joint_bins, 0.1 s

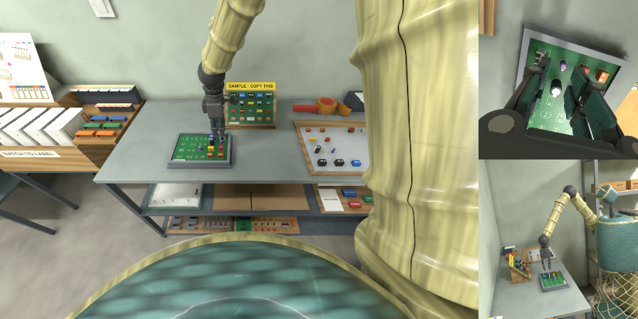R joints 147 -9 22 104 -8 -42 123, 685 39 99, 0 -1 -100, -100 7 0, 30. Torso joints 509. Base. Camera 127 -5 553, 65 -5 -76, -7 -100 0

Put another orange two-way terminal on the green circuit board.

128 134 124 131 125 129 124 69 129 128 128 128
